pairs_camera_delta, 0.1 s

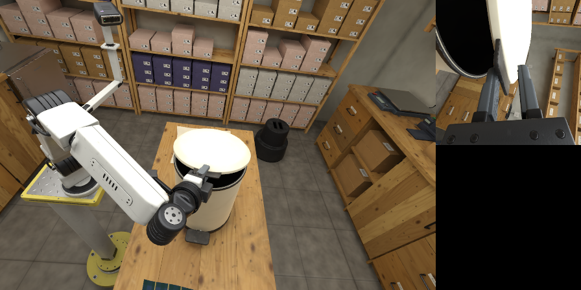R -35 74 525, 30 -35 89, 16 -90 -41, 20. Camera 859, 12 -70 -71

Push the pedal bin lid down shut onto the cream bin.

position x=-6 y=+32 z=+20 rotation rx=+6.7 ry=+0.4 rz=+0.1 grip=-1
